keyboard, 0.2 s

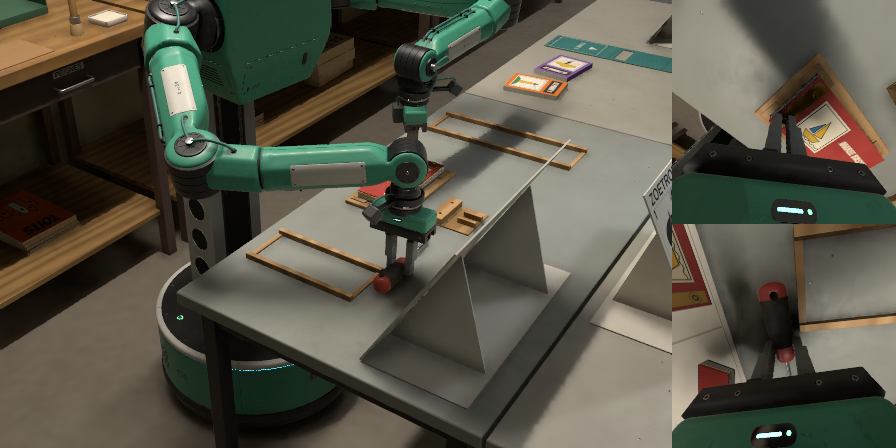R 116 881 1261, -2 100 -5, -85 1 52, 26. L 167 850 1656, 1 100 0, 3 0 -100, 7. Base. Camera 897, 0 53 85, 100 0 0

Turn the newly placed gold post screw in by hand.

R> x26 L> e24 x7
